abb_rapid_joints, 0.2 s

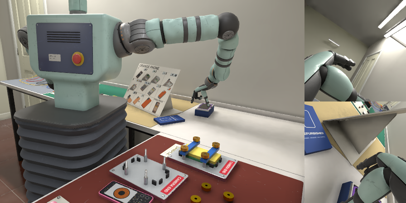R joints 65 97 -101 97 -35 38 70, 387 -443 80, 9 -5 -99, 46 89 0, 60, tips 13 -11 103, 13 88 104, 5 37 62. L joints 35 18 -4 130 97 88 -106, 486 327 484, 97 21 11, 24 -87 -44, 81, tips 13 10 103, 18 -89 104, 3 -89 105. Torso joints 313. Base. Camera -729 -521 386, 92 28 -27, 29 -96 2
T_ROB_R: MoveAbsJ [64.9,97.1,-100.9,96.5,-34.5,38.1,70.1], vmax, fine, tool0;
T_ROB_R: g_MoveTo 60.5;
T_ROB_R: Set_thumb [13.1,-10.7,103.1];
T_ROB_R: Set_index [12.7,88.0,104.2];
T_ROB_R: Set_middle [5.4,36.6,62.3];
T_ROB_L: MoveAbsJ [35.3,17.9,-3.6,130.3,97.0,88.4,-105.5], vmax, fine, tool0;
T_ROB_L: g_MoveTo 80.6;
T_ROB_L: Set_thumb [12.7,10.3,103.3];
T_ROB_L: Set_index [17.8,-89.0,104.3];
T_ROB_L: Set_middle [3.4,-89.5,105.3];
Set_torso [313.5];
Set_base [0.0,0.0,0.0];

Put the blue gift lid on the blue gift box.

T_ROB_R: MoveAbsJ [60.1,103.1,-101.6,110.2,-28.2,20.5,74.9], vmax, fine, tool0;
T_ROB_R: g_MoveTo 60.7;
T_ROB_R: Set_thumb [13.0,-11.1,103.6];
T_ROB_R: Set_index [13.5,88.8,104.2];
T_ROB_R: Set_middle [5.4,36.9,61.5];
T_ROB_L: MoveAbsJ [35.3,18.0,-3.6,130.2,97.1,88.4,-105.5], vmax, fine, tool0;
Set_base [0.1,0.0,0.0];
